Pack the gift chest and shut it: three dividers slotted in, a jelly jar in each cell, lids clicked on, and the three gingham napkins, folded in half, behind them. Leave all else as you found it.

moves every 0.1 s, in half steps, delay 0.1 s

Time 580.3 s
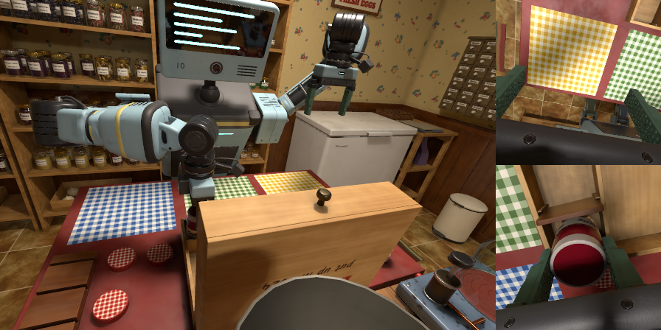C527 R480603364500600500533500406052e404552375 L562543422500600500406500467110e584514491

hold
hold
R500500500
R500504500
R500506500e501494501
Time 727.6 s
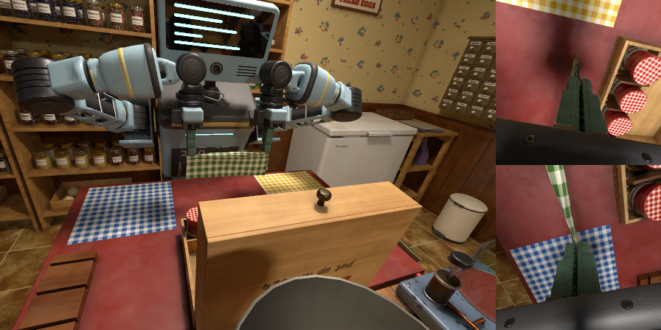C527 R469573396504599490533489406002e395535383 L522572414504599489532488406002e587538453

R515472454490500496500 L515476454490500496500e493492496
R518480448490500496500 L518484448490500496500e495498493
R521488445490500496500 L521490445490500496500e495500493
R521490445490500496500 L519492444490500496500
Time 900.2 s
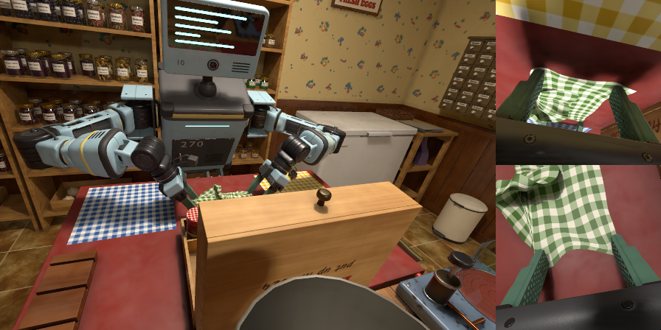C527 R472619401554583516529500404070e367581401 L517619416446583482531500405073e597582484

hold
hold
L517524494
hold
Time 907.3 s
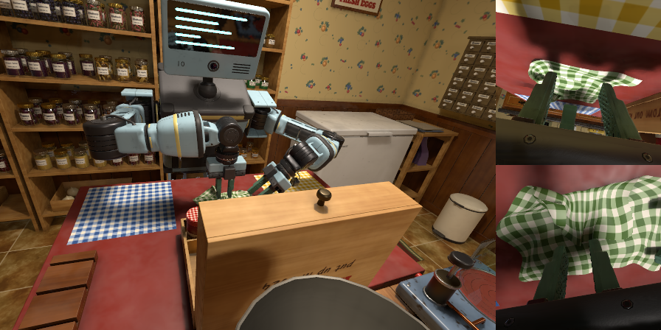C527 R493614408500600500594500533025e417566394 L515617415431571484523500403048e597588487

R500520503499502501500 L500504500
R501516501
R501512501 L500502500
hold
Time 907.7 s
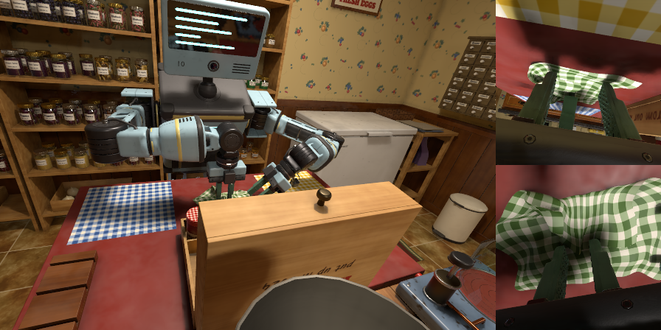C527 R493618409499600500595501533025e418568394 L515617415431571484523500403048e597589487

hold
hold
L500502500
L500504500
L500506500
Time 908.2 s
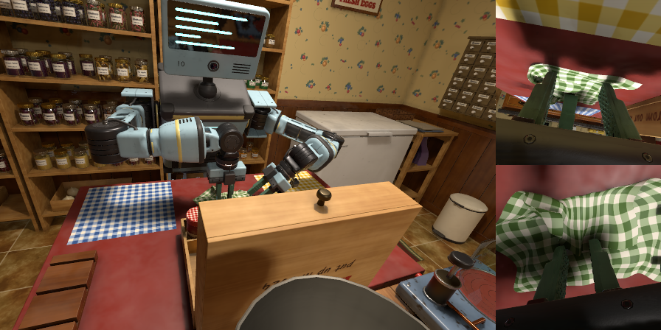C527 R493619409500600500595501533025e418568394 L515618415431571484523500403048e597589487

L500506500
L500506500
L500508500
hold
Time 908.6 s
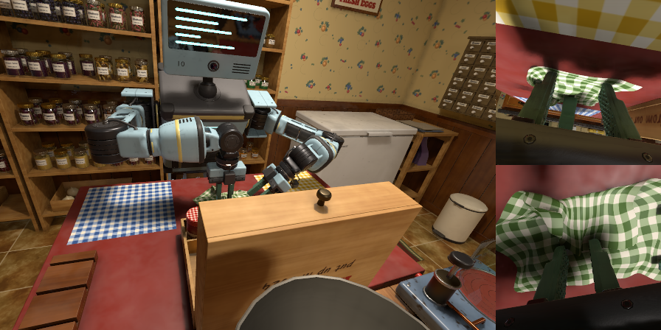C527 R493618409500600500595501533025e418568394 L515618415431570484523500403048e597589487

hold
R500500500500500500475
hold
hold
hold
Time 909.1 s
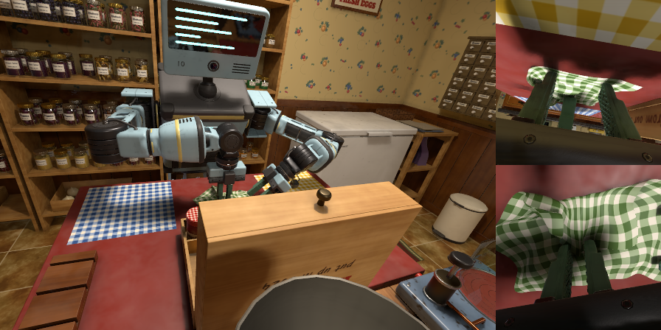C527 R493618409500600500595501533008e418568394 L515618415431570484523500403048e597589487

hold
L500506500
hold
hold
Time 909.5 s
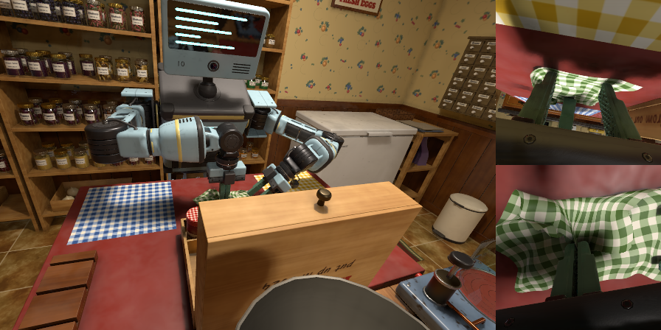C527 R493618409500600500595500533002e418568394 L515618415431570484523500403048e597589487

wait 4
R499492501
R497482503
R499478504501500499500
R499480504
hold
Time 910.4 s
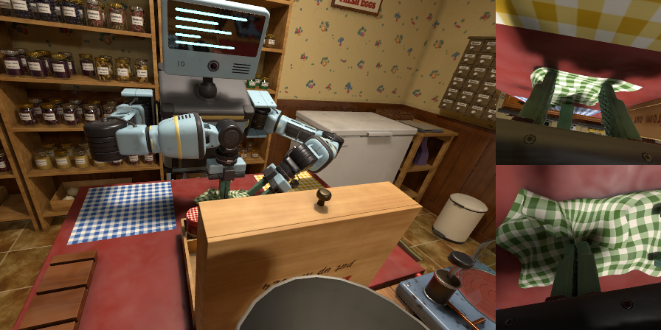C527 R492615409500600500595500533002e418567394 L515618415431570484523500403048e597589487

R500498500
R500500500
hold
hold
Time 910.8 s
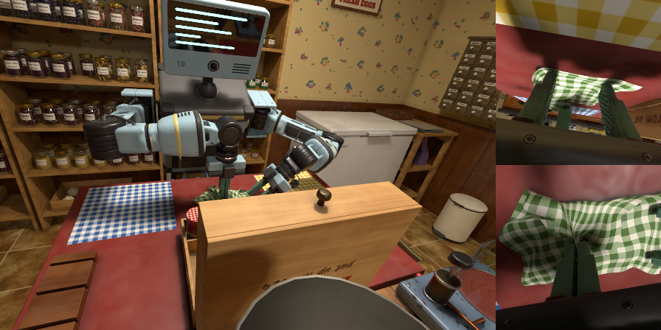C527 R492614410500600500595500533002e417566394 L515618415431570484523500403048e597589487

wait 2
R500494503
R498488509497498500500
R496482513496498499500
R495478517496500499500
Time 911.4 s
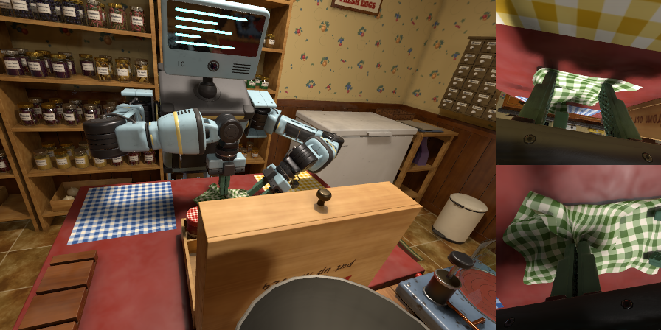C527 R492612411500600499594500533002e417565394 L515618415431570484523500403048e597589487

R494474524494500497500
R493474529494500497500
R490480532493500499500
R490488534493500499500
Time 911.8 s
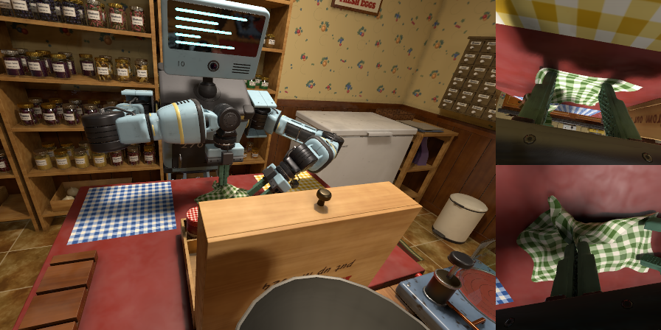C527 R490606418502600493594500533002e417561395 L515618415431570484523500403048e597589487

R490494537491500498500
R489496539491500498500
R489502539491500498500
R490510537494500497500e507486504
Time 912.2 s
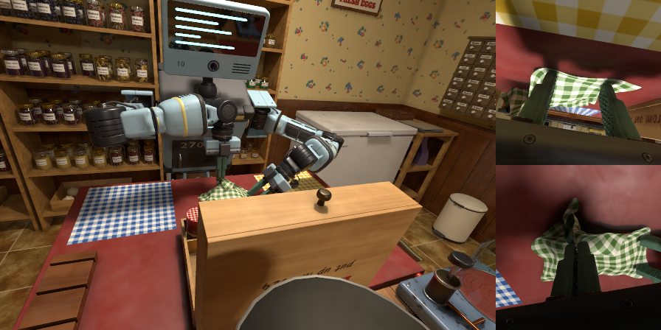C527 R488605425504599487594500533002e418558396 L515618415431570484523500403048e597589487

R490518534494500497500e510492504 L500508500
R491522533493500499500
R491528530493500499500
R493528526494500497500
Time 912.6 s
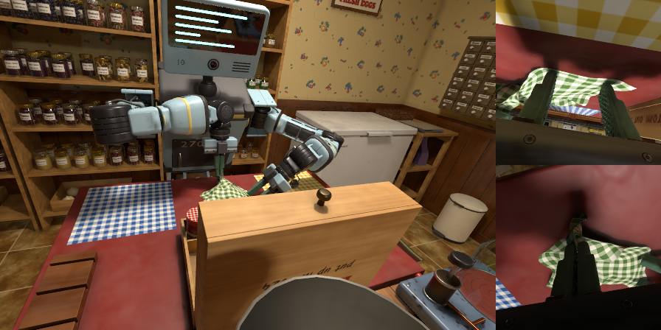C527 R486609433506598482594500533002e421557396 L515618415431570484523500403048e597589487

R494530521
R494530516499500499500
R496522510 L500506500
R499516507
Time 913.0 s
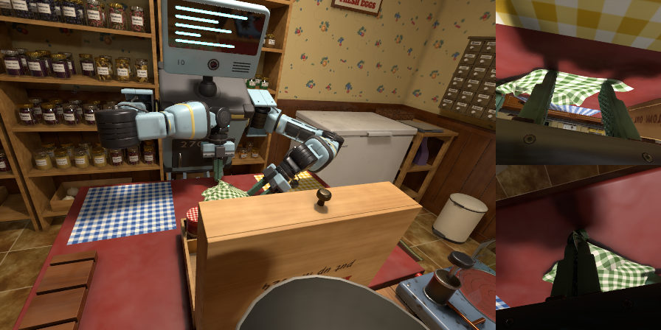C527 R484615437508598479594500533002e424559397 L515618415431570484523500403048e597589487

hold
hold
hold
R500500500499500501500 L500508500
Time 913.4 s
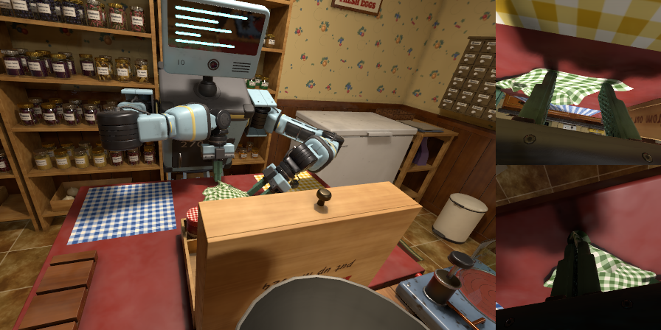C527 R484617438508598479594500533002e424560397 L515618415431570484523500403048e597589487

hold
hold
hold
hold
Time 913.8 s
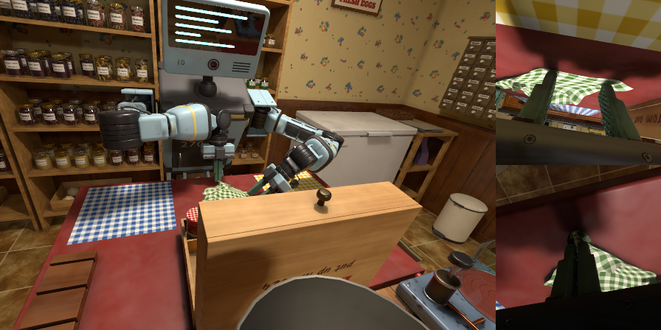C527 R484617438507597479594500533002e425560397 L515618415431570484523500403048e597589487

R499500499500500500518
hold
hold
hold
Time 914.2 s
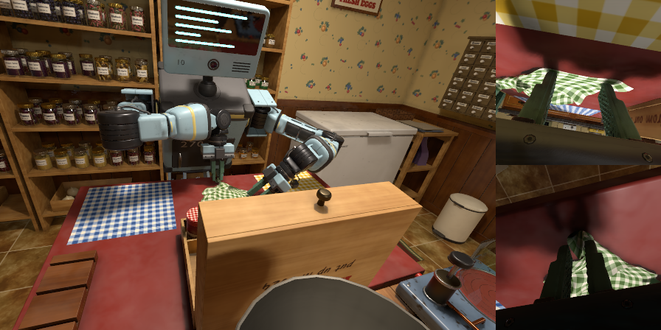C527 R484617438507597479594500533020e425560397 L515618415431570484523500403048e597589487

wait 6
R501502499
hold
hold
R501498499 L500504500
R500486500 L500492500
R500472500 L500478500
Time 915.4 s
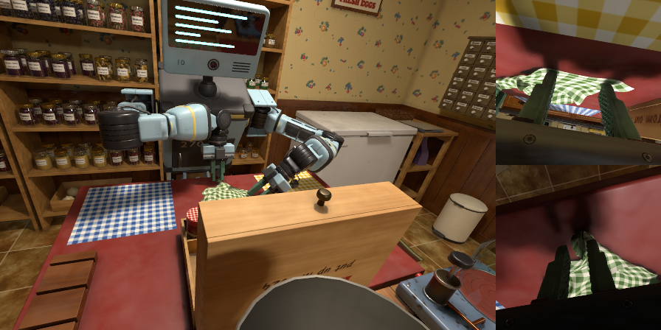C527 R484616438507597479594500533020e425560397 L515618415431570484523500403048e597589487

R500466500 L499468501
R499468499 L499468501
R499482499 L500480500
R500494500
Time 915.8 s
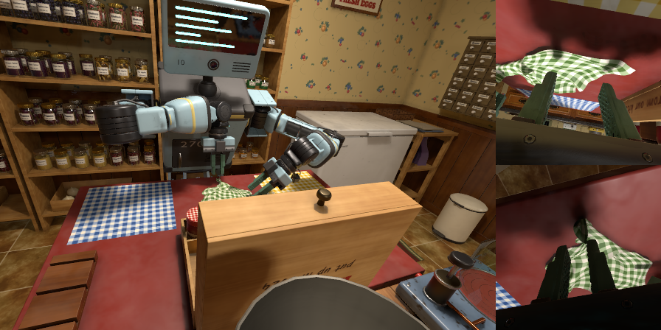C527 R484610438507597479594500533020e424557397 L515612415431571484523500403048e597586486

hold
hold
R500498497503504497540 L499498501499500499527
R497496494504510496540 L499496504500500497500
R494492492508516494540 L499492507500498497500
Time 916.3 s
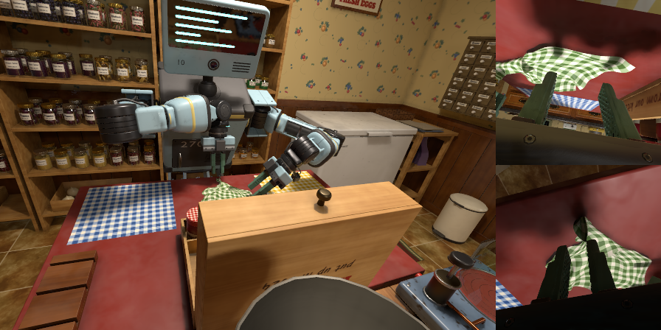C527 R484609437508598480595499531029e423557397 L514611415432571483523499403060e597586486

R494490489511522491538 L499490507501498496500
R491488486512528490500 L498488509501498496500
R489486485515530489500 L496488510501496496500
R491486483517530488500 L498486511500496494500
